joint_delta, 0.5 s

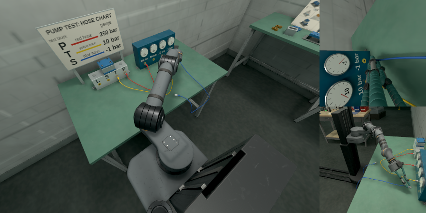R joints -3 57 75 46 76 13 -57, 693 -571 863, 63 -56 -54, -78 -44 -44, 15. Torso joints 696. Base. Camera -3 126 1518, 44 -34 -83, -61 -79 0

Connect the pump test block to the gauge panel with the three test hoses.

R462526679236593492468485 B500500500
